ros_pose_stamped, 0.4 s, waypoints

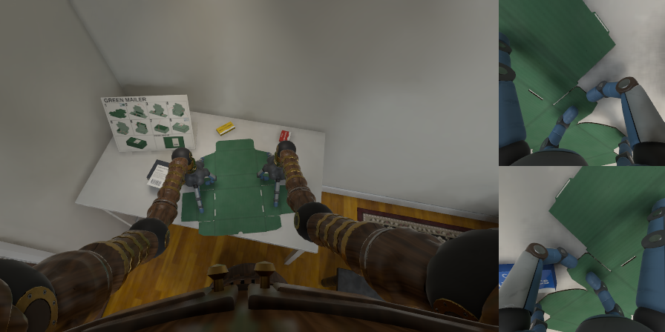R 635 -148 4, 0 14 -99, -3 99 14, 29, tips 0 -25 163, 145 0 159, 0 24 163, -145 0 159. L 626 205 5, 0 -14 -99, -3 99 -14, 29, tips 0 25 164, 146 0 157, 0 -24 163, -143 0 160. Base. Camera 102 -3 1140, 48 -3 -88, -6 -100 0
right_pose: {position: {x: 0.6354, y: -0.1479, z: 0.0037}, orientation: {x: -0.013, y: 0.997, z: 0.071, w: 0.000}}
right_gripper: {position: 0.0289}
right_thumb: {thumb_x: 0.0000, thumb_y: -0.0245, thumb_z: 0.1627}
right_index: {index_x: 0.1447, index_y: 0.0000, index_z: 0.1589}
right_middle: {middle_x: 0.0000, middle_y: 0.0240, middle_z: 0.1629}
right_ring: {ring_x: -0.1447, ring_y: 0.0000, ring_z: 0.1588}
left_pose: {position: {x: 0.6257, y: 0.2047, z: 0.0047}, orientation: {x: -0.014, y: 0.997, z: -0.070, w: 0.001}}
left_gripper: {position: 0.0294}
left_thumb: {thumb_x: 0.0000, thumb_y: 0.0254, thumb_z: 0.1635}
left_index: {index_x: 0.1458, index_y: 0.0000, index_z: 0.1575}
left_middle: {middle_x: 0.0000, middle_y: -0.0236, middle_z: 0.1628}
left_ring: {ring_x: -0.1430, ring_y: 0.0000, ring_z: 0.1603}
base: {forward: 0.0000, left: 0.0000, turn_left: 0.000}

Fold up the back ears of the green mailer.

right_pose: {position: {x: 0.6361, y: -0.1398, z: 0.0188}, orientation: {x: -0.013, y: 0.997, z: 0.071, w: 0.000}}
right_gripper: {position: 0.0188}
right_thumb: {thumb_x: 0.0000, thumb_y: -0.0231, thumb_z: 0.1631}
right_index: {index_x: 0.1466, index_y: 0.0000, index_z: 0.1575}
right_middle: {middle_x: 0.0000, middle_y: 0.0243, middle_z: 0.1631}
right_ring: {ring_x: -0.1466, ring_y: 0.0000, ring_z: 0.1575}
left_pose: {position: {x: 0.6260, y: 0.1964, z: 0.0197}, orientation: {x: -0.014, y: 0.997, z: -0.071, w: 0.000}}
left_gripper: {position: 0.0177}
left_thumb: {thumb_x: 0.0000, thumb_y: 0.0217, thumb_z: 0.1625}
left_index: {index_x: 0.1467, index_y: 0.0000, index_z: 0.1577}
left_middle: {middle_x: 0.0000, middle_y: -0.0230, middle_z: 0.1628}
left_ring: {ring_x: -0.1466, ring_y: 0.0000, ring_z: 0.1569}
base: {forward: -0.0001, left: 0.0001, turn_left: 0.000}
